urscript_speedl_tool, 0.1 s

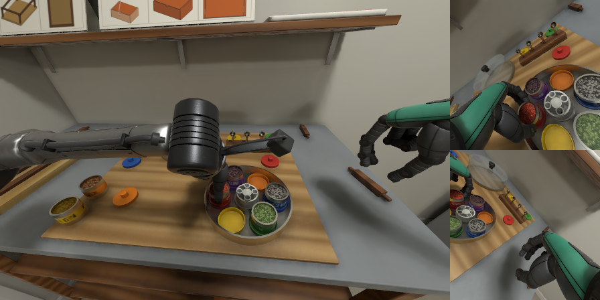R 269 184 198, 0 100 1, -25 -1 97, 25, tips 15 27 124, 24 66 126, 6 67 125, -10 40 66, -21 39 60. L -25 274 238, 1 100 0, 7 -1 -100, 43, tips 15 -16 124, 24 -75 125, 6 -75 125, -10 -43 56, -22 -42 51. Base. Camera 330, -2 58 82, 100 4 0

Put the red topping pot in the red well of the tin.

speedl(in_tool([0.000, 0.000, 0.000, 0.00, 0.00, 0.00]), a=5) # right
rq_move(188) # right
set_thumb([0.000, 0.000, 0.000]) # right
set_index([0.000, 0.000, 0.000]) # right
set_middle([0.000, 0.000, 0.000]) # right
set_ring([0.000, 0.000, 0.000]) # right
set_little([0.000, 0.000, 0.000]) # right
speedl(in_tool([0.000, 0.000, 0.000, 0.00, 0.00, 0.00]), a=5) # left
rq_move(127) # left
set_thumb([-0.001, 0.017, 0.000]) # left
set_index([0.002, -0.011, 0.000]) # left
set_middle([0.000, -0.010, 0.000]) # left
set_ring([0.000, 0.000, 0.000]) # left
set_little([0.000, 0.000, 0.000]) # left
set_base([0.000, 0.000, 0.00])
